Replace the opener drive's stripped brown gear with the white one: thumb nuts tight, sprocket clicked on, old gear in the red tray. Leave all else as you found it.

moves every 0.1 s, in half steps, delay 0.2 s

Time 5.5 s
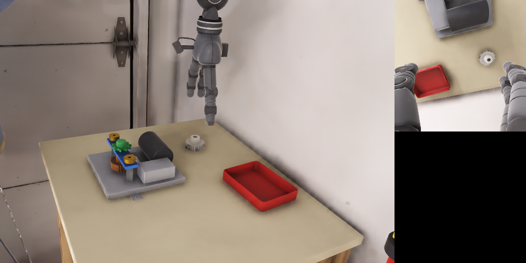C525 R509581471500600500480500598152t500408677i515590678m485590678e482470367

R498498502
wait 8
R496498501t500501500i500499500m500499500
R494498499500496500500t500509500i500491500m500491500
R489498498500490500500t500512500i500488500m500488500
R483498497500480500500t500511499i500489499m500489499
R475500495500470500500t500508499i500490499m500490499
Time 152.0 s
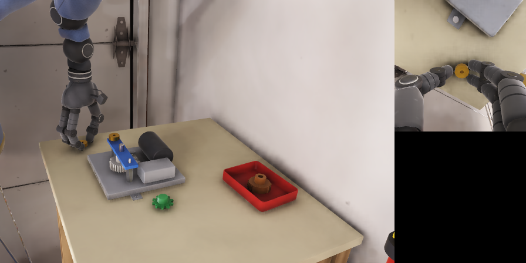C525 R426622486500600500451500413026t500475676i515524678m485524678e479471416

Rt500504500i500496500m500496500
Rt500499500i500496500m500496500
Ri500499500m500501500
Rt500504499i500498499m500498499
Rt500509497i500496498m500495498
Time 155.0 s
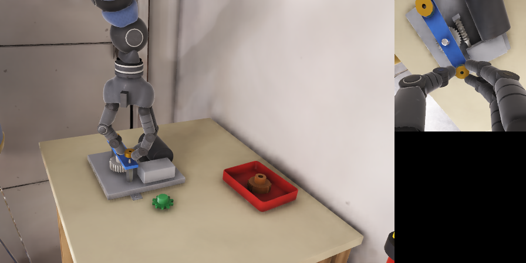C525 R467601440500600500600500494015t500481676i515517677m485519678e469461345

R499500504
R497500505
R495504505
R496506503
R498508500
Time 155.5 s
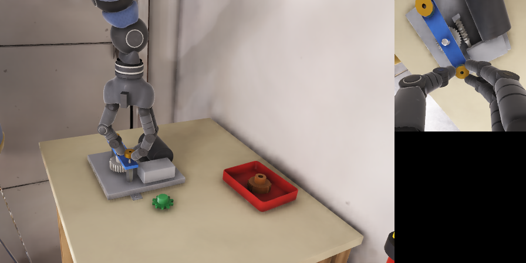C525 R467602440500600500600500494015t500481676i515517677m485519678e469461344

R498508500
R496510501
R496510503
R498510502
R498496500
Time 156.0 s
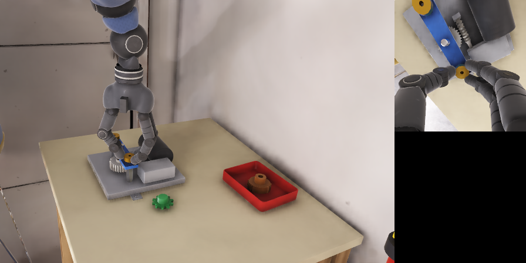C525 R467605440500600500600500494015t500481676i515517677m485519677e471463345

Ri500494499
hold
R498498502
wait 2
R498498502500518500500
R498498502500538500500t500512495i500493497m500490496
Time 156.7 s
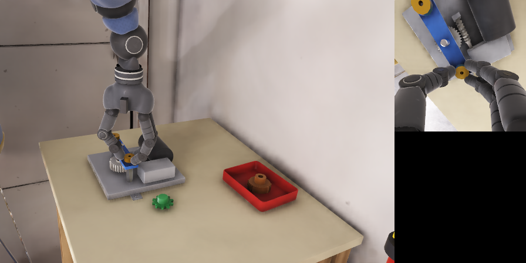C525 R467605440500600500600500494015t500480676i515517678m485519677e472463345

R498500502500564500500t500513495i500492497m500489496e504506497
R499500504500584500500
R501498504500594500500
R501498504500596500500e505510495
R500498502498596500500
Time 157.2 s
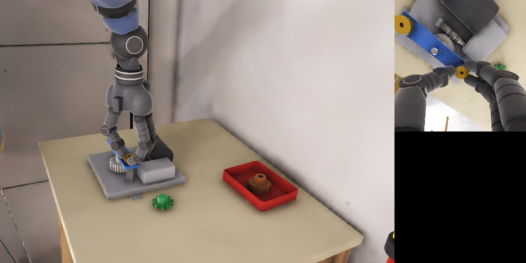C525 R467605440500600500587500451014t500481676i515516677m485519677e472464345

R500498502498596500500e503508495
R500498502500596500500
R500498502500596500500e504510491
R500498500500596500500
R500498500498596500500e505508493
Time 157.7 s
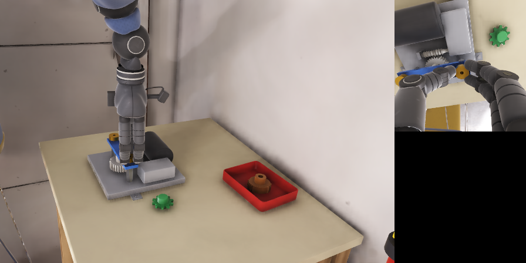C525 R468605441500600500516500401014t500481676i515517677m485519677e473466344

R500498500498596500500
R500498500500596500500e502508491
R500498498500596498500
R498498498500596500500
R498498498498598500500e504512491
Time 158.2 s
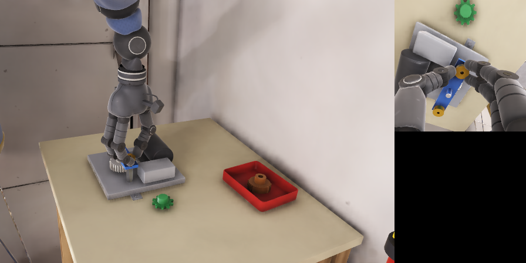C525 R469605440500600500432500427014t500481676i515517677m485519677e474468343

R498498498498598500500e501506494
R498498498498596500500
R498498498500596500500e502508489
R496498499500596500500
R496498499500596500500e501508494
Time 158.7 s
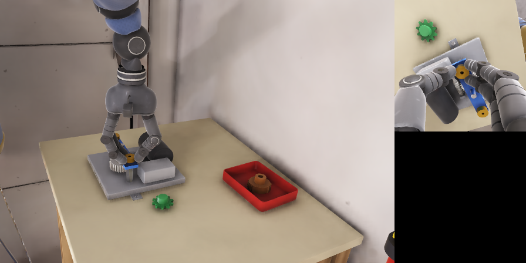C525 R469605439500600500400500508014t500481676i515517677m485519677e475470342

R496498501498594500500
R494498501498596500500e503508495
R494498501500596500500
R494498501500596500500e503508493
R494498503498596500500
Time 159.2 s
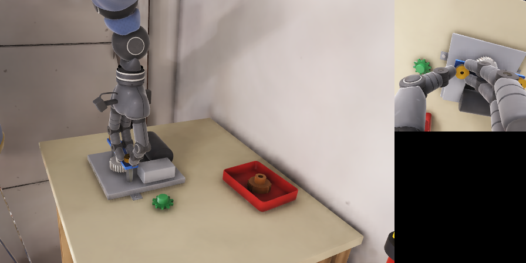C525 R468605439500600500444500583014t500481676i515517678m485519677e476471341

R494498503498598500500e504506499
R496498503500596500500
R496498503500584500500t500507497i500495498m500494498e503506493
R496498503500560500500t500501500i500499500m500499500
R496498503500534500500t500499500i500501500m500501500
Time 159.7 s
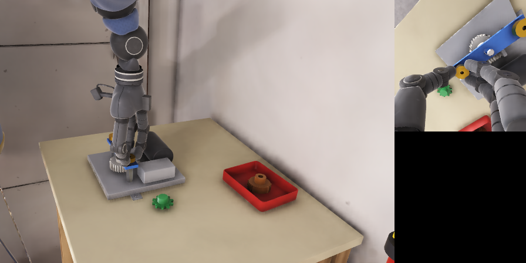C525 R467605439500600500539500592014t500481676i515517678m485519677e476472341

R498498502500514500500t500498500i500503500m500503500
Rt500497500i500504500m500503500
hold
Rm500501500
R498498500500492500500t500499500i500502500
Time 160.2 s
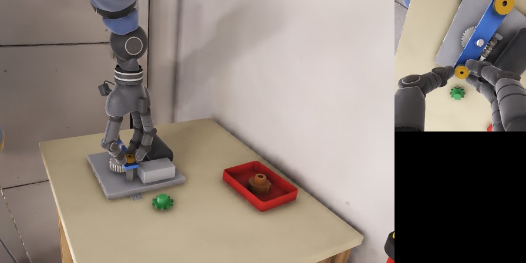C525 R467605439500600500558500581021t500477676i515520678m485522678e477472341

R500496502500476500500t500499500i500502500
R502496502500452498500t500498500i500502500m500501500e498498498
R500496502500426498500
R498496500500410500500i500501500e495498497
R500496500500406500500
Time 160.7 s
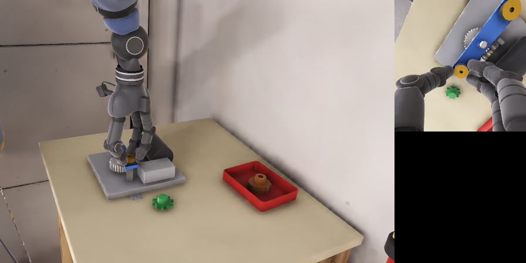C525 R468605439500600500535500594025t500475676i515523678m485523678e476472341

R500498502500404500500e497498496
R498498502500404500500
R498498502500404498500e498498498
R498498502500402498500
R499498504500404500500e498496498
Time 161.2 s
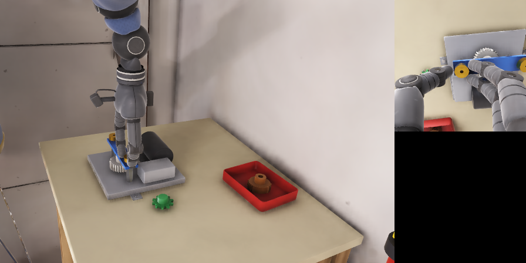C525 R468605439500600500457500590026t500475676i515524678m485524678e476471341

R499498504500404500500
R498496502500404500500e497496496
R498498502500404500500
R498498502502404500500e497498496
R496498503502404500500
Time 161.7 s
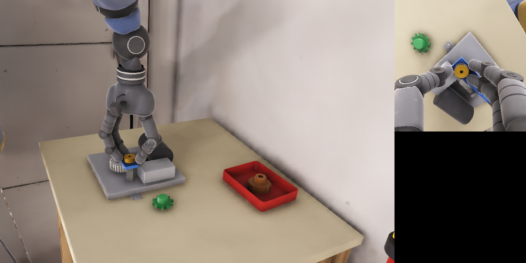C525 R468605440500600500402500522026t500475676i515524678m485524678e475469342

R496496503500402500500e498496500
R496498503500404498500
R497498505502404498500e496496499
R496498503500404500500
R496496501500404500500e498498498
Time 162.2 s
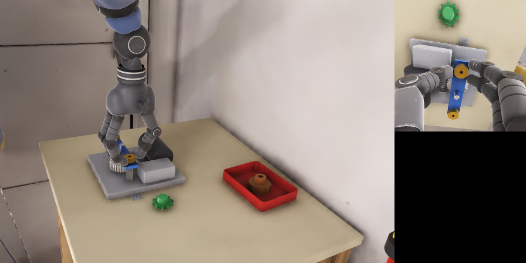C525 R468605440500600500423500437026t500475676i515524678m485524678e474468343

R496498503500406500500
R496498503500404500500e498498498
R496498503500404500500
R496498501502404500500e495496497
R496498501502404500500
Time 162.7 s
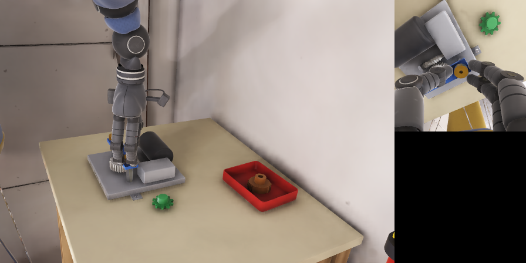C525 R468605440500600500501500400026t500475676i515524678m485524678e473466344

R496498501500402500500e497498496
R496498501500402500500
R496498501500404500500e495496497
R498498498500406500500t500502500i500498500m500499500
R498498500500426498500t500504500i500495500m500496500
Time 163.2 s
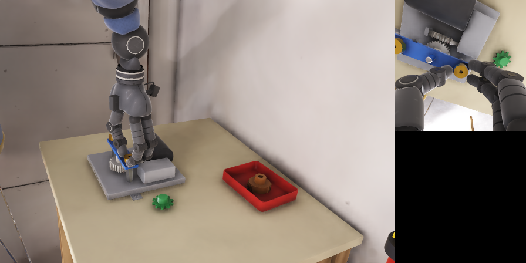C525 R468605440500600500580500440026t500475676i515524678m485524678e472465345

R498498500502452500500t500504500e499502496
R498498500500476500500t500499500i500495500m500496500
Rt500499500i500495500m500496500
Ri500499500m500496501
R496498503i500501500m500496501
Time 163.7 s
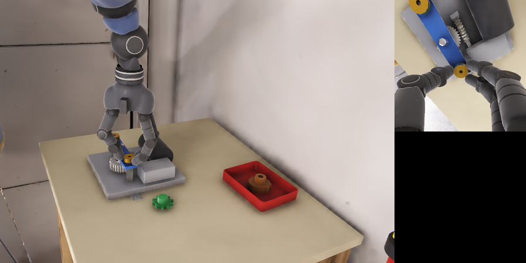C525 R468605440500600500600500494021t500476677i515520678m485520678e471463345

Rt500503499i500497499m500499499
R496498503500514500500t500508497i500492497m500496497
R496500503500532500500t500512496i500489496m500492496
R498498502500558500500t500510497i500491497
R498496502500582500500e502508491
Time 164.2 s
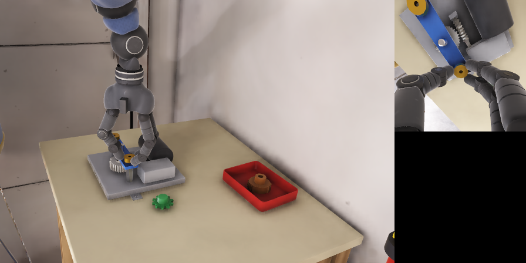C525 R468605440500600500599500487018t500477676i515518678m485518678e472463345

R499498504500594500500t500510496i500491497m500492497
R499498504500598500500t500512496i500490497m500491497e503508495
R498498502500596500500t500513495i500489496
R498496502498596500500m500490497e505508495
R498496502498596500500
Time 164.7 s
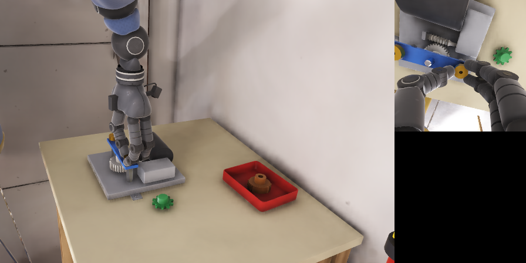C525 R468605440500600500553500415015t500479676i515516677m485517677e473465344

R498498502500596500500e503508493
R500498502500596500500
R500496502500596500500
R500496502500596500500e503508493
R500496502498596498500
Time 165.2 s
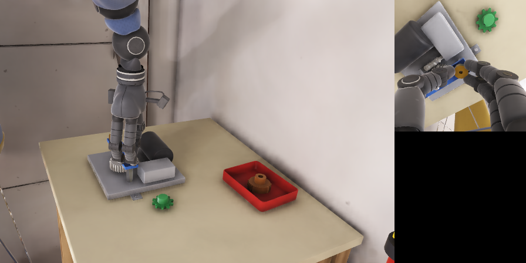C525 R468605440499600500474500403015t500479676i515516677m485517678e474467344

R498496502498598498500e503506495
R500498500500596500500
R500496500500596500500e502510487
R498496500500596500500
R498496500500596500500e501506492
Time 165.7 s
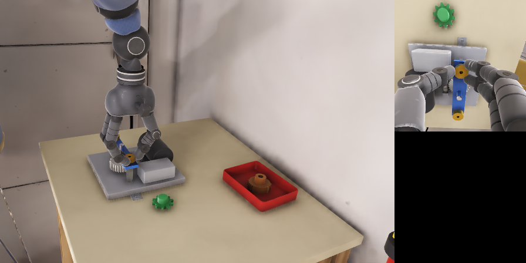C525 R468605440500600500408500460015t500479675i515516677m485517678e475469343

R498496500500596500500
R498496500498596500500e503506495
R498496500498598500500
R498496500498598500500e503508493
R498496500500596500500
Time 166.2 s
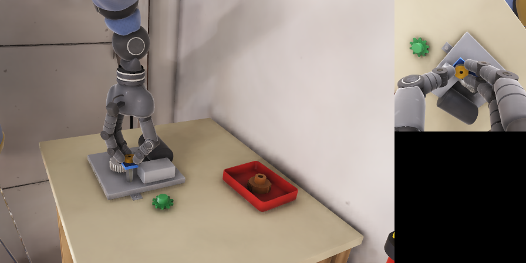C525 R468605439500600500412500548015t500480675i515516678m485517678e475470342

R498496500500596498500e501506494
R498496500498596498500
R498496500498596500500e503506495
R498496500500596500500
R498496500500598500500e501506492
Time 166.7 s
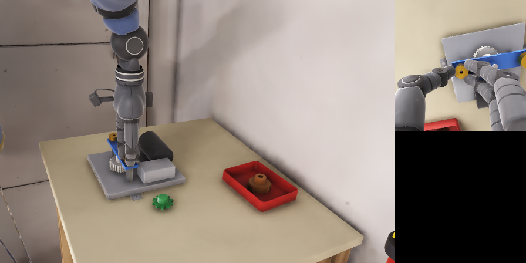C525 R468605439500600500483500598015t500480675i515516678m485517678e476471341

R498496502500588500500t500507498i500493498m500493498
R498496502500564500500t500502500i500498500m500498500
R498496500500540500500t500499500i500501500m500501500
Rt500498500i500503500m500503500
R498498500498504500500t500497499i500503499m500504499
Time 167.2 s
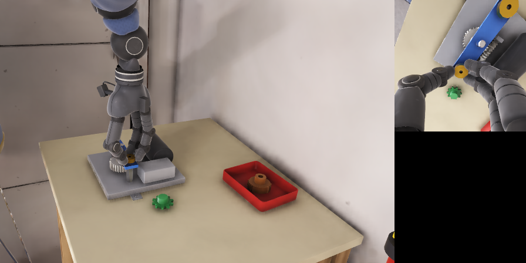C525 R468605439500600500555500584016t500478676i515517678m485518678e477473340

hold
Rt500500499i500502500m500502500
R496498503500494500500t500502500i500501500e497498496
R498496502500478500500e495496497
R498496500500458498500t500500501i500503500m500502500
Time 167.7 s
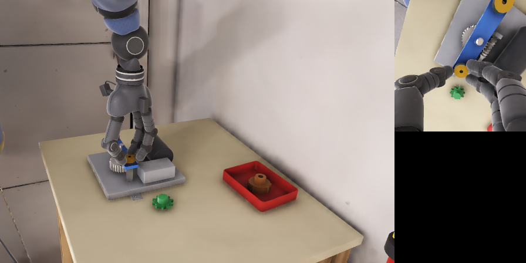C525 R468605439500600500558500582023t500476675i515521678m485522678e477473341

R498496500502432498500t500499501
R498496502500412500500e499498494
R500496502500406500500t500499500
R500496502500404500500t500499500e498496498
R498498502500404500500
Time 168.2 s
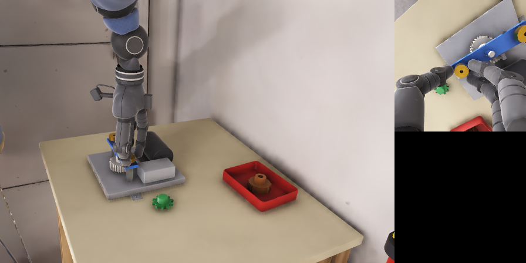C525 R468604439500600500504500600025t500476676i515523678m485523678e476472341

R498498502500404500500e498498498
R498498502500404500500t500499500
R498498502502406500500e495496497
R498498502502404500500
R498498502500402498500
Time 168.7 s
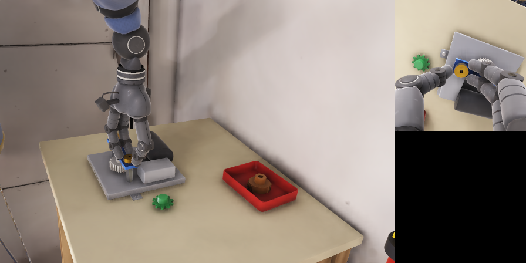C525 R468605439499600500419499559026t500475676i515524678m485524678e475470341

R499498504500404498500e498498500
R499498504500406500500
R496496503500404500500e496496499
R496498503500404500500
R496498503502404500500e496496499
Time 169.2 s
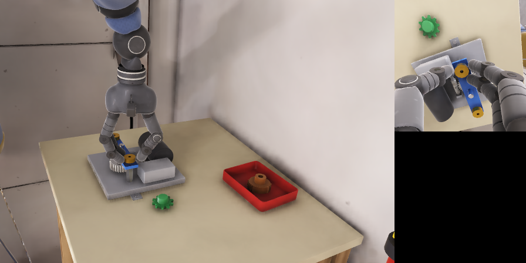C525 R469605440500600500402500481027t500474676i515524678m485524678e475469342

R496498503502404500500
R496496503500404498500
R496498503500402498500e498498500
R496498503500404500500
R496496501500404500500e495496497
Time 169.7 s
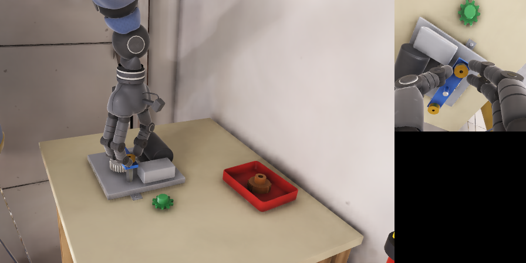C525 R468605440500600500455500411027t500474676i515524678m485524678e474467343

R496498501500404500500
R496498501502404500500e495496495
R496498503502404500500
R496498501500404500500
R496498501500404500500e498498500
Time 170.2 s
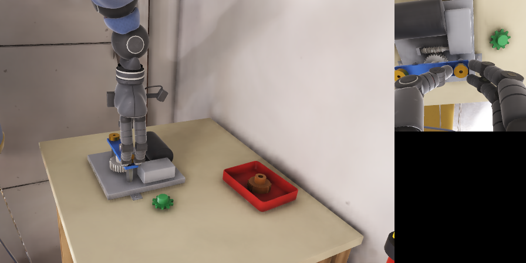C525 R468605440500600500542500409027t500474676i515524678m485524678e473465344

R498498500500404500500
R496498501500404500500e495496497
R496498501500420500500t500504500i500496500m500496500
R498498500500446500500
R498500500500472500500t500504500i500496500m500496500
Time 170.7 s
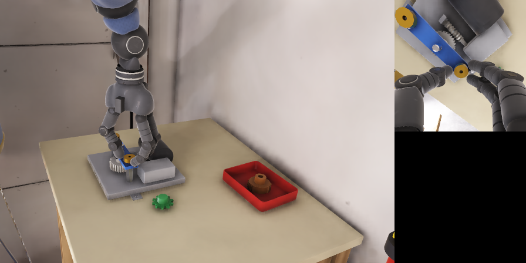C525 R467605440500600500597500475026t500474676i515524678m485524678e472464345

Rt500504500i500496500m500496500
R498498502500498500500t500499500i500496500m500496500
Ri500501500m500496500
Rt500504499i500498499m500499499
R496498501500512498500t500511497i500495498m500496498
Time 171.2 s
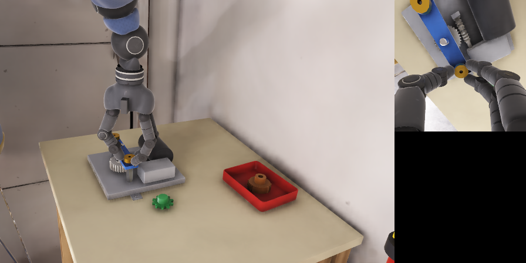C525 R468605440499600500600501494019t500477677i515519678m485518678e472464345

R496498503500528498500t500512496i500493498m500494498e501500496
R498498502500552500500i500493498m500493498
R500498502500578500500i500492498e505506493
R500498502500592500500t500511496i500491497m500492497
R499496504500596500500t500513495m500491497e505508493
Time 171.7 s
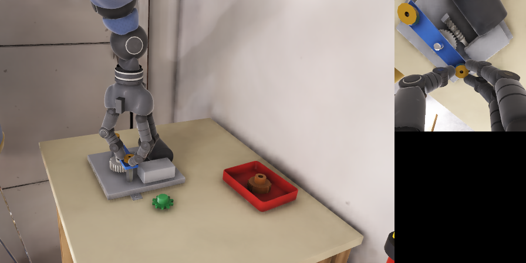C525 R467605440500600500594500465015t500480676i515518678m485517678e472464345

R500496502500596500500t500514494i500491496
R500498502498596500500e503508495
R500498502498596500500i500491497
R500496502500596500500m500491496e503508493
R500496500500598498500
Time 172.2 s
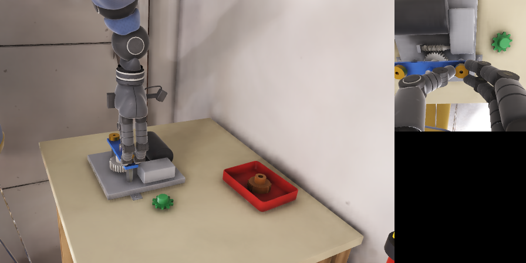C525 R468605440499600500532500405014t500480676i515517677m485517678e473466344

R500496500498596498500e505508495
R500498500498596500500e503510493
R500496500500596500500
R500496500500596500500e502508489
R498496500500596500500
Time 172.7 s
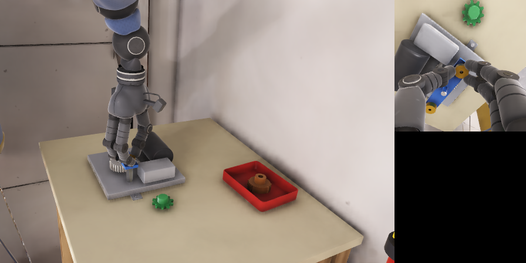C525 R468605440500600500445500417014t500480676i515517677m485517677e474467344

R498496500498598500500e503506493
R498496498498596500500
R498496500500594500500e502508491
R498496500500596500500
R496496499500596500500e502508491
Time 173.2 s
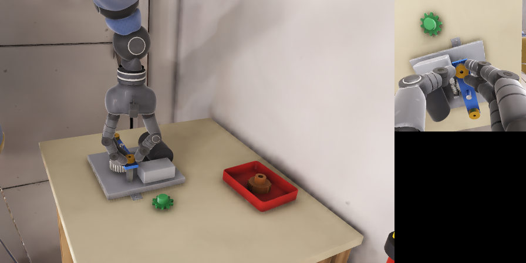C525 R469605440500600500400500501014t500480676i515517678m485517677e475469342

R496496501498598500500
R496496501498596500500e503508493
R496496501500596500500
R496496501500596500500e501506492
R496496501500596500500
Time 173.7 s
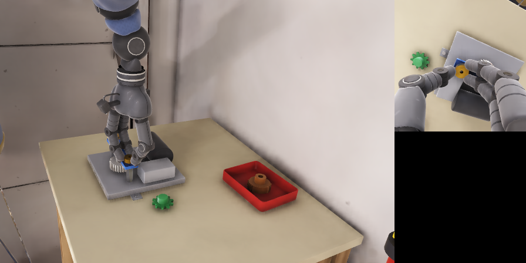C525 R468605439500600500432500573014t500480676i515517678m485517677e476470342

R496496503498596500500e503506495
R496496503498596500500
R496496503500596500500e501506494
R496496503500592498500t500510497i500493498m500492498
R496496503500570500500t500503499i500497499m500497499
